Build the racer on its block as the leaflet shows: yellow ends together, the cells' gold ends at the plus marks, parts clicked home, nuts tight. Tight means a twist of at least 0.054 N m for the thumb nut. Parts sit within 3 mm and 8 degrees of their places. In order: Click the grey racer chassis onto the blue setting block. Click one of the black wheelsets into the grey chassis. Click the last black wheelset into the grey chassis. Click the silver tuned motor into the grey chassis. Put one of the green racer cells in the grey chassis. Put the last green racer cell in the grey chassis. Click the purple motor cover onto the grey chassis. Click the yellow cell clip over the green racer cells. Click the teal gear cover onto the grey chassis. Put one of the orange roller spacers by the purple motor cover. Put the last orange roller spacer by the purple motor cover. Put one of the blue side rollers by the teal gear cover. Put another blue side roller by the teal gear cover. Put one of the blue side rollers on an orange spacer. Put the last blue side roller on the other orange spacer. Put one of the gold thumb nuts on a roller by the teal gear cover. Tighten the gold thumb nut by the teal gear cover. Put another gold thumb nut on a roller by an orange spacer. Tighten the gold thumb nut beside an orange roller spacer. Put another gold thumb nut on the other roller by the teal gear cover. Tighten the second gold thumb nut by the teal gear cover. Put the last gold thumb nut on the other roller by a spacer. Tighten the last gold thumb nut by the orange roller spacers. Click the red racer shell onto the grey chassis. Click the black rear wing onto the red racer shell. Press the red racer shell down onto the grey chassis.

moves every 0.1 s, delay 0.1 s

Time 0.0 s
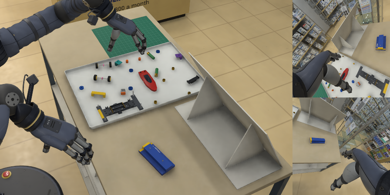C545 R448683390500600500599500490096t515488623i521606624m504606625r487607622l472604602e391664324 L482683502500600500401500510096t515512623i521394624m504394625r487393622l472396602e418679560

hold
Lm500502500
Li498500500m500519499r500511501l500502501
Li496500500m500544485r500542494l502524507
Li495500500m501555462r502563467l506554496
Lm502541456r503551448l507561468
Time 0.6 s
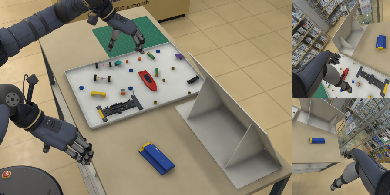C545 R448683390500600500599500490096t515488623i521606624m504606625r487607622l472604602e391664324 L482683502500600500401500510080t515512623i517394624m504439609r488437613l474423609e418679560

Li498500500m502518469l505539455
Lm501504487l501511465
Lm500501494l500499484
Lm500500495r500499495l500499494
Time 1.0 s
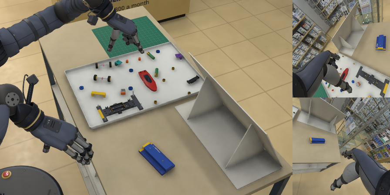C545 R448683390500600500599500490096t515488623i521606624m504606625r487607622l472604602e391664324 L482683502500600500401500510072t515512623i515395624m506456578r490461571l478462564e418679560

R500498500 L500498500m500500497l501500497
R500494500e500494500 L500494500e500494500
R500489500e500488500 L500489500e500488500
R499484500e500483500 L499484500e500483501
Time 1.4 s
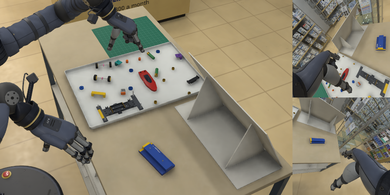C545 R449680390500600500599500490096t515488623i521606624m504606625r487607622l472604602e391662324 L483681502500600500401500510072t515512623i515394624m506456575r490460566l479461560e418676560

R499479500e500480500 L499479500e500480500
R500474500e500477501 L500474500e501477499
R500475500e501478501 L500475500e501478498
R500477500e501478501 L500477500e501478499
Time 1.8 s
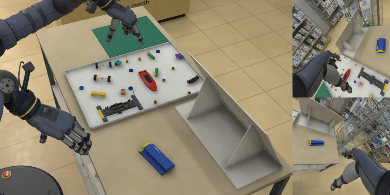C545 R448670390500600500599500490096t515488623i521606624m504606625r487607622l472604602e391652325 L482671502500600500401500510072t515512623i515394624m506456575r490460566l479461560e419667559

R500479500e500478500 L500478500e500478500
R500479500e500478500 L500479500e500478500
R499478500e500479500 L500479500e500479501
R499478500e500479500 L500479500e500479500
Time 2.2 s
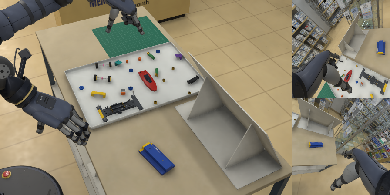C545 R448660390500600500599500490096t515488623i521606624m504606625r487607622l472604602e391643325 L483661502500600500401500510072t515512623i515394624m506456575r490460566l479461560e419657559

R500479500e500479500 L500478500e500479500
R500479500e500478500 L499478500e500478500
R500478500e500478500 L499478500e499478501
R500479500e500479500 L500479500e499479501
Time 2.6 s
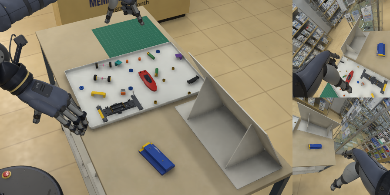C545 R448651390500600500599500490096t515488623i521606624m504606625r487607622l472604602e391633325 L482652502500600500401500510072t515512623i515394624m506456575r490460566l479461560e419648559

R500480500e500480500 L500480500e500480500
R500480500e500480500 L500480500e500480500
R500479500e500479500 L500480500e500480500
R500479500e499479500 L500479500e500479500
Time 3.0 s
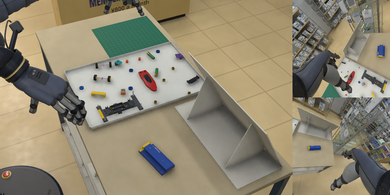C545 R449642390500600500599500490096t515488623i521606624m504606625r487607622l472604602e391625325 L483643502500600500401500510072t515512623i515394624m506456575r490460566l479461560e419639559

R499482500e499481500 L500481500e500482500
R499483500e500483500 L500483500e500483500
R500485500e500484499 L500485500e499484501
R500489500e500486498 L500489500e498486502
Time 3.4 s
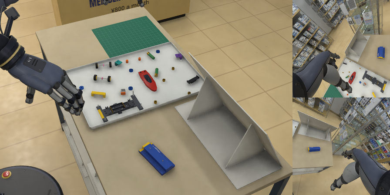C545 R448635390500600500599500490096t515488623i521606624m504606625r487607622l472604602e391618325 L483636502500600500401500510072t515512623i515394624m506456575r490460566l479461560e419633559

R500495500e499492498
L499499500
hold
hold
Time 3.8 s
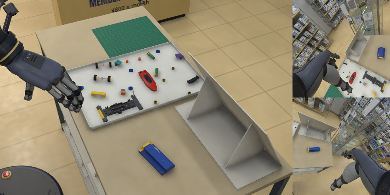C545 R448634390500600500599500490096t515488623i521606624m504606625r487607622l472604602e391615324 L482634502500600500401500510072t515512623i515394624m506456575r490460566l479461560e418629560

hold
hold
L500499500 B500500495
B500500483
B500500469
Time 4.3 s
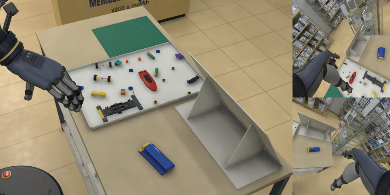C545 R448633389500600500599500489096t515488623i521606624m504606625r487607622l472604602e388615323 L483634501500600500401500511072t515512623i515394624m506456575r490460566l479461560e420629558

R499500497 L500499497 B500500456
B500500445
L500499497 B500500435
R499499499 B500500429
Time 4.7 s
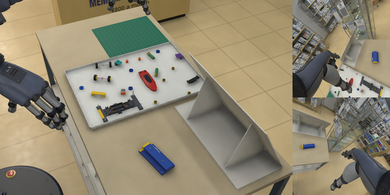C545 R438634373500600500597500475096t515488623i521606624m504606625r487607622l472604602e368615316 L489634479500600500403500525072t515512623i515394624m506456575r490460566l479461560e437629543

B500500426
B500500426
B500500427
B500500431
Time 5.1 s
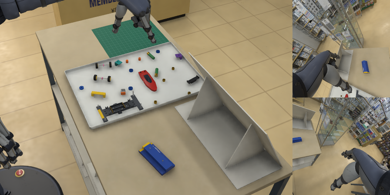C545 R419633352500600500589500454096t515488623i521606624m504606625r487607622l472604602e337615313 L492634445500600500411500546072t515512623i515394624m506456575r490460566l479461560e455629518

B500500438
B500500449
B500500460
L500500502 B500500473
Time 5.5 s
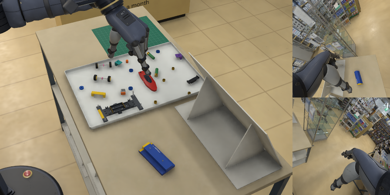C545 R401633339500600500579500439096t515488623i521606624m504606625r487607622l472604602e316615314 L489634417500600500420500561072t515512623i515394624m506456575r490460566l479461560e465629498

B500500487
R502500502 L501500503 B506500503
B518500519
B533501534
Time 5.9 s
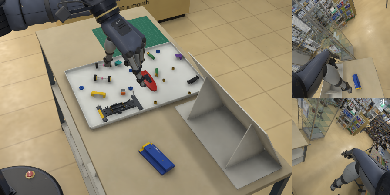C545 R399633337500600500578500437096t515488623i521606624m504606625r487607622l472604602e318615312 L488633413500600500422500563072t515512623i515394624m506456575r490460566l479461560e467629496

R507502497 L506504498 B546502546
R508503497 L507504498 B553503553
B554503553
B549502547
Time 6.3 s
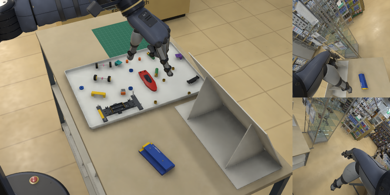C545 R432634335500600500586500449096t515488623i521606624m504606625r487607622l472604602e357615299 L510634423500600500414500551072t515512623i515394624m506456575r490460566l479461560e476629504

B539501537
B525501525
L495497500
R494498500 L495497499
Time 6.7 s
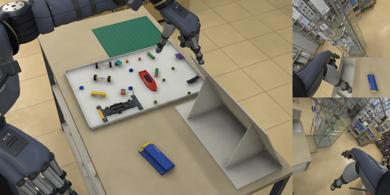C545 R455634337499600500591501458096t515488623i521606624m504606625r487607622l472604602e378615294 L524635432499600500409499542072t515512623i515394624m506456575r490460566l479461560e481629508

hold
hold
hold
hold
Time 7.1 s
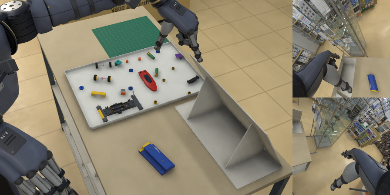C545 R452633337500600500590500457096t515488623i521606624m504606625r487607622l472604602e377615294 L522633432500600500409500543072t515512623i515394624m506456575r490460566l479461560e481629507

R501500500
hold
hold
hold
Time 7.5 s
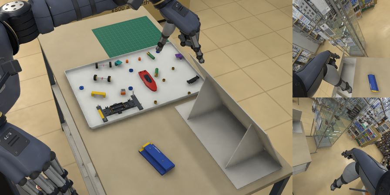C545 R453633337500600500590500457096t515488623i521606624m504606625r487607622l472604602e377615294 L522634432500600500409500542072t515512623i515394624m506456575r490460566l479461560e481629507

L503502501499498503500t500495501i500505501
L506504503497495506500t500488501i500511501
L509505504495493509500t500488501i500513501
L511505505494491512500t500487500i500514500
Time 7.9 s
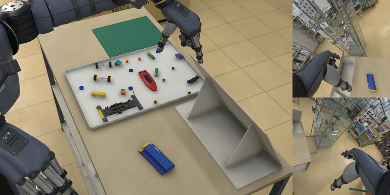C545 R453633337500600500590500457096t515488623i521606624m504606625r487607622l472604602e377615294 L524635432494600497408496538059t515504624i515403625m506456575r490460566l479461560e481630507

L511506505493490513500t500488500i500513500
L512508505493490513500t500488500i500506500
L512508506493490513500t500486500i500513500m500500499r500500499l500500499
L511507506493490513500t500498500i500504500m500500499
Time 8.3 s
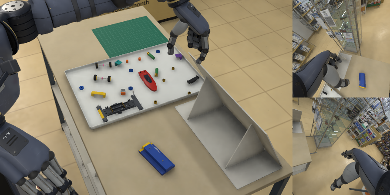C545 R453633337500600500590500457096t515488623i521606624m504606625r487607622l472604602e377615294 L528638434476596485405480526038t515489624i516416625m506456575r490460566l479461560e482632505

L511507506494490513500t500490499i500512499
L511507506494490513500t500502500i500498500m500500501
L511507505493489512500m500500501l500500501
L511508505493489512500r500500501
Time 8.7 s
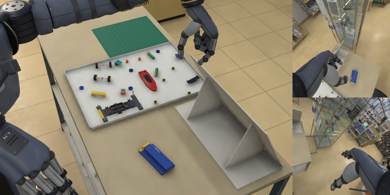C545 R453633337500600500590500457096t515488623i521606624m504606625r487607622l472604602e377615294 L532640436461587471408464514028t515483624i515424625m506456574r490460566l479461559e482633504

L511508506493490513500
L511508507494490513500
L510508506494490513500
L510508505493490513500
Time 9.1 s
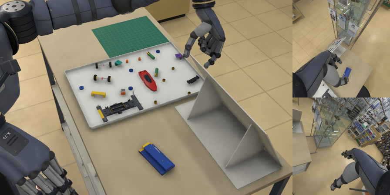C545 R453633337500600500590500457096t515488623i521606624m504606625r487607622l472604602e377615294 L537643438451575456415447504033t515486624i515421625m506456575r490460566l479461560e483635502

L510508505493490513500
L510508506493490513500
L510508506494490512500
L510508506494490513500
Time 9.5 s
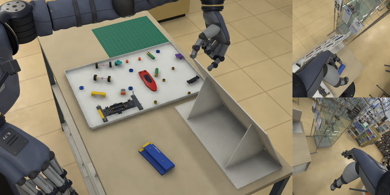C545 R453633337500600500590500457096t515488623i521606624m504606625r487607622l472604602e377615294 L541646440446559441427432499033t515487624i515421625m506456575r490460566l479461560e484637500

L509508505493490513500
L509509505493489513500
L509509506494489513500
L509508506494490513500
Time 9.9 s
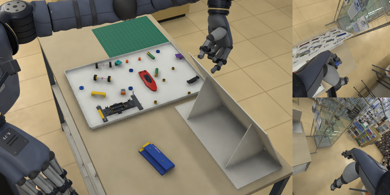C545 R453633337500600500590500457096t515488623i521606624m504606625r487607622l472604602e377615294 L545649441446542427442418496033t515487624i515421625m506456575r490460566l479461560e485638498

L509508505493490513500
L509508505493490512500
L509508505493490512500
L509508505494490512500
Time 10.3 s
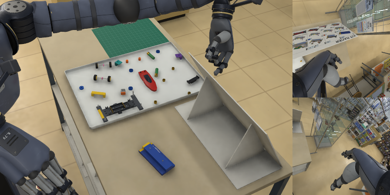C545 R453633337500600500590500457096t515488623i521606624m504606625r487607622l472604602e377615294 L549652443451524416459409498033t515487624i515421625m506456575r490460566l479461560e485639495

L507507504495492511500
L504505503496494508500
L502502501
hold
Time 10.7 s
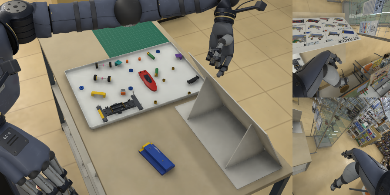C545 R453633337500600500590500457096t515488623i521606624m504606625r487607622l472604602e377615294 L552655445459511410473404501033t515487624i515421625m506456575r490460566l479461560e486640493

L500499500500500500500
hold
hold
L493494496497502498500
